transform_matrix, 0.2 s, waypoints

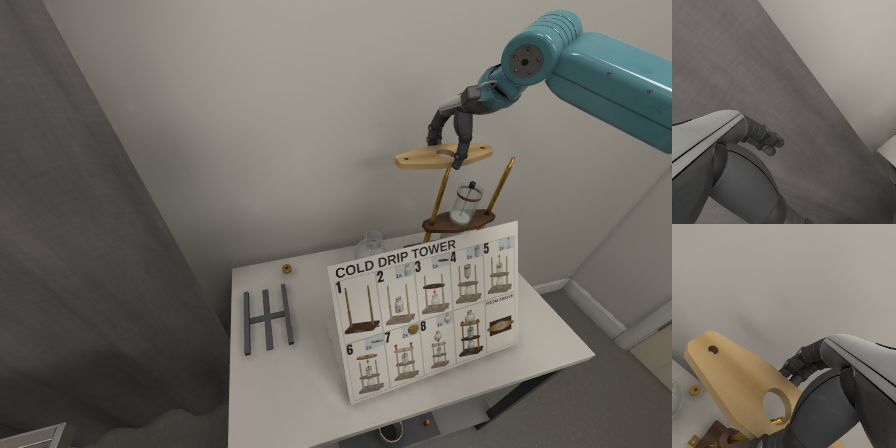R 586 -366 387, 0 0 -100, 100 0 0, 66, tips 15 6 125, 23 88 126, 6 88 125. L 448 310 684, 0 0 -100, -100 0 0, 96, tips 15 12 123, 21 -106 124, 4 -106 125. Base. Head -15 42. Camera 148 -22 653, 72 -19 -67, -26 -97 0
right matrix: 0.003 1.000 -0.002 0.586 1.000 -0.003 0.002 -0.366 0.002 -0.002 -1.000 0.387; gripper: 0.066; thumb: 0.015 0.006 0.125; index: 0.023 0.088 0.126; middle: 0.006 0.088 0.125
left matrix: 0.000 -1.000 -0.002 0.448 -1.000 0.000 -0.001 0.310 0.001 0.002 -1.000 0.684; gripper: 0.096; thumb: 0.015 0.012 0.123; index: 0.021 -0.106 0.124; middle: 0.004 -0.106 0.125
base: 0.000 0.000 0.000
head: -0.260 0.731

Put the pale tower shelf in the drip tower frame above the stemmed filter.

right matrix: 0.004 1.000 0.002 0.597 1.000 -0.004 0.001 -0.419 0.001 0.002 -1.000 0.397; gripper: 0.051; thumb: 0.016 0.032 0.122; index: 0.023 0.074 0.125; middle: 0.006 0.073 0.123
left matrix: 0.000 -1.000 0.000 0.448 -1.000 0.000 0.000 0.310 0.000 0.000 -1.000 0.683
head: -0.257 0.730
